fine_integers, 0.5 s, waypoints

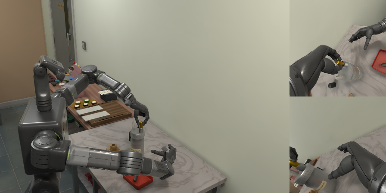R 566 106 143, -31 93 -18, 95 31 0, 96, tips 15 -10 123, 21 102 125, 4 104 126, -12 104 122, -28 103 103. L 467 216 254, 0 0 -100, -100 2 0, 11, tips 15 -34 125, 24 -60 125, 6 -59 125, -10 -42 58, -22 -41 52. Base. Camera 203 -1186 1021, 18 90 -39, 98 -19 2
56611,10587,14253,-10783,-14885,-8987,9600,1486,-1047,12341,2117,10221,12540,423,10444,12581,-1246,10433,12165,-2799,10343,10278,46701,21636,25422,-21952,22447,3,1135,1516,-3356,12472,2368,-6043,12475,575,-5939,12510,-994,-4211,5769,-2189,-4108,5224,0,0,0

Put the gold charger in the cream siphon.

56640,10527,14253,-10784,-14885,-8985,9600,1486,-1247,12341,2117,10621,12440,423,10644,12581,-1246,10732,12165,-2800,10398,10231,46687,21602,25845,-22057,22329,-30,1593,1521,-3074,12484,2346,-6342,12496,577,-6233,12531,-1006,-4215,5745,-2157,-4109,5234,7,-3,-1
